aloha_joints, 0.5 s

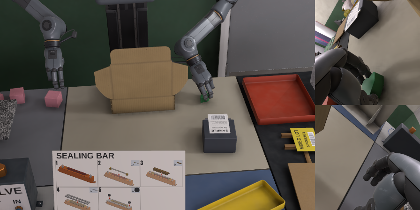R joints 50 91 -72 126 42 -47 71, 551 -285 144, 0 0 -100, 100 0 0, 52, tips 17 12 123, 27 81 124, 6 81 124, -13 40 67. L joints 27 64 -59 111 11 -75 79, 549 308 30, -1 27 -96, -95 -30 -7, 30, tips 17 -26 123, 26 -72 124, 6 -72 124, -13 -40 65. Torso joints 696. Base. Camera 2174 4 1256, -79 5 -61, 8 100 -2
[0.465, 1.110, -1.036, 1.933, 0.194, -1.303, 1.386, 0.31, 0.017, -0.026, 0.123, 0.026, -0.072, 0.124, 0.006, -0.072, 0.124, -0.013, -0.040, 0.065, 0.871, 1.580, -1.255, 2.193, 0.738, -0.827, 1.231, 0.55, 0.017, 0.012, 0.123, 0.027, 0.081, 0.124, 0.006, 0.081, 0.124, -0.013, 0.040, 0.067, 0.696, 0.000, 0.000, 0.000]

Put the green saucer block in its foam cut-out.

[0.468, 1.124, -1.023, 1.957, 0.209, -1.314, 1.376, 0.14, 0.018, -0.039, 0.120, 0.025, -0.063, 0.123, 0.006, -0.065, 0.122, -0.013, -0.040, 0.059, 0.870, 1.583, -1.254, 2.196, 0.737, -0.826, 1.231, 0.55, 0.017, 0.012, 0.123, 0.026, 0.081, 0.124, 0.006, 0.081, 0.124, -0.013, 0.041, 0.067, 0.696, 0.000, 0.000, 0.000]
